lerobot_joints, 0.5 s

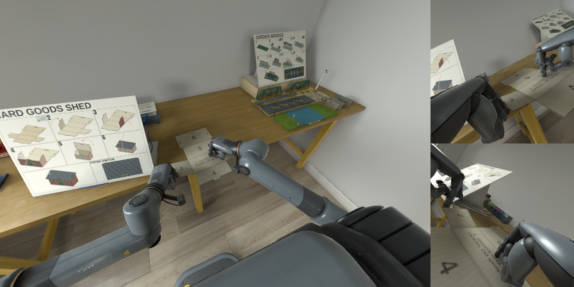R joints -7 43 -17 128 37 -36 5, 527 -166 13, 37 30 -88, 75 45 47, 0, tips 23 44 81, 23 47 124, 6 44 75, -13 40 66. L joints 32 54 -75 131 -19 -64 99, 467 13 17, 35 -29 -89, -92 9 -39, 0, tips 24 -43 81, 23 -46 123, 6 -44 75, -13 -40 67. Torso joints 563. Base. Head -21 46. Camera 124 -28 519, 65 -25 -72, -36 -93 0
{"right_j1.pos": -7.2, "right_j2.pos": 43.0, "right_j3.pos": -17.4, "right_j4.pos": 127.9, "right_j5.pos": 37.3, "right_j6.pos": -35.9, "right_j7.pos": 4.9, "right_grip.pos": 0, "right_thumb_x.pos": 23.2, "right_thumb_y.pos": 44.1, "right_thumb_z.pos": 80.6, "right_index_x.pos": 23.5, "right_index_y.pos": 47.2, "right_index_z.pos": 123.9, "right_middle_x.pos": 5.6, "right_middle_y.pos": 43.7, "right_middle_z.pos": 74.9, "right_ring_x.pos": -13.1, "right_ring_y.pos": 40.5, "right_ring_z.pos": 66.5, "left_j1.pos": 31.6, "left_j2.pos": 54.2, "left_j3.pos": -75.1, "left_j4.pos": 131.1, "left_j5.pos": -19.0, "left_j6.pos": -63.8, "left_j7.pos": 99.1, "left_grip.pos": 0, "left_thumb_x.pos": 23.7, "left_thumb_y.pos": -43.4, "left_thumb_z.pos": 80.7, "left_index_x.pos": 23.4, "left_index_y.pos": -45.9, "left_index_z.pos": 123.4, "left_middle_x.pos": 5.6, "left_middle_y.pos": -43.9, "left_middle_z.pos": 74.8, "left_ring_x.pos": -13.1, "left_ring_y.pos": -40.4, "left_ring_z.pos": 66.7, "t1.pos": 563.2, "forward.pos": 0.0, "left.pos": 0.0, "turn_left.pos": 0.0, "pan.pos": -21.1, "tilt.pos": 46.0}

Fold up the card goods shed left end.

{"right_j1.pos": -7.2, "right_j2.pos": 42.9, "right_j3.pos": -17.6, "right_j4.pos": 127.6, "right_j5.pos": 37.2, "right_j6.pos": -35.8, "right_j7.pos": 4.9, "right_grip.pos": 0, "right_thumb_x.pos": 23.2, "right_thumb_y.pos": 44.6, "right_thumb_z.pos": 80.6, "right_index_x.pos": 23.5, "right_index_y.pos": 46.2, "right_index_z.pos": 123.6, "right_middle_x.pos": 5.6, "right_middle_y.pos": 44.3, "right_middle_z.pos": 75.3, "right_ring_x.pos": -13.0, "right_ring_y.pos": 39.8, "right_ring_z.pos": 66.8, "left_j1.pos": 37.3, "left_j2.pos": 54.6, "left_j3.pos": -73.6, "left_j4.pos": 133.6, "left_j5.pos": -10.5, "left_j6.pos": -61.1, "left_j7.pos": 91.8, "left_grip.pos": 0, "left_thumb_x.pos": 23.8, "left_thumb_y.pos": -43.8, "left_thumb_z.pos": 79.9, "left_index_x.pos": 23.4, "left_index_y.pos": -47.5, "left_index_z.pos": 123.9, "left_middle_x.pos": 5.6, "left_middle_y.pos": -43.7, "left_middle_z.pos": 74.6, "left_ring_x.pos": -13.1, "left_ring_y.pos": -40.1, "left_ring_z.pos": 66.8, "t1.pos": 563.0, "forward.pos": 0.1, "left.pos": 0.0, "turn_left.pos": 0.0, "pan.pos": -20.9, "tilt.pos": 46.0}
